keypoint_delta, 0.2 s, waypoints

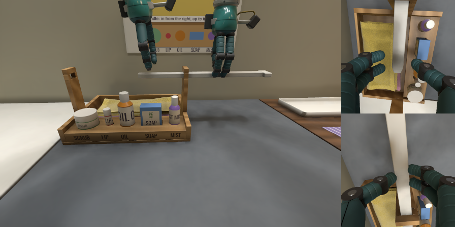R 130 78 440, 0 100 0, -2 0 -100, 16, tips 0 -11 143, 12 22 146, -12 24 145. L -57 51 422, 11 99 10, 5 9 -99, 40, tips 0 29 146, 12 -28 147, -12 -28 147. Base. Head -9 26. Camera 998, 0 43 90, 100 0 0

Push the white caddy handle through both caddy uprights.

R469499498499500486499500516t500516492i500481493m500489497 L500518502501501496500500505t500500500i500500500m500499500 B500500500 E501500
